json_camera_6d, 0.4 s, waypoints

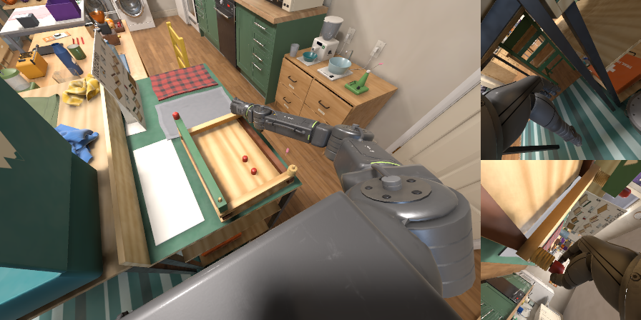R -7 -258 780, 4 -65 76, -100 4 8, 10, tips 12 23 104, 13 54 105, 5 38 53, -8 35 47, -18 35 43. L -325 521 513, 0 56 83, 47 73 -50, 81, tips 13 10 103, 18 -89 104, 3 -90 105, -11 -90 102, -24 -88 86. Base. Camera 1437, 0 -56 -83
{"right": {"position": [-0.007, -0.258, 0.780], "rotation": [0.082, 0.757, 0.649, -0.996, 0.037, 0.083], "gripper": 0.010, "thumb": [0.012, 0.023, 0.104], "index": [0.013, 0.054, 0.105], "middle": [0.005, 0.038, 0.053], "ring": [-0.008, 0.035, 0.047], "little": [-0.018, 0.035, 0.043]}, "left": {"position": [-0.325, 0.521, 0.513], "rotation": [0.884, -0.386, 0.265, 0.468, 0.729, -0.499], "gripper": 0.081, "thumb": [0.013, 0.010, 0.103], "index": [0.018, -0.089, 0.104], "middle": [0.003, -0.090, 0.105], "ring": [-0.011, -0.090, 0.102], "little": [-0.024, -0.088, 0.086]}, "base": [0.000, 0.000, 0.000]}

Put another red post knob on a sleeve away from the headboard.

{"right": {"position": [-0.007, -0.257, 0.780], "rotation": [0.082, 0.757, 0.648, -0.996, 0.038, 0.083], "gripper": 0.014, "thumb": [0.012, 0.020, 0.104], "index": [0.012, 0.057, 0.105], "middle": [0.005, 0.038, 0.053], "ring": [-0.008, 0.036, 0.047], "little": [-0.018, 0.034, 0.043]}, "left": {"position": [-0.325, 0.521, 0.513], "rotation": [0.884, -0.386, 0.264, 0.468, 0.730, -0.498], "gripper": 0.081, "thumb": [0.013, 0.010, 0.103], "index": [0.018, -0.089, 0.104], "middle": [0.003, -0.089, 0.105], "ring": [-0.011, -0.090, 0.102], "little": [-0.024, -0.088, 0.086]}, "base": [0.000, 0.000, 0.000]}
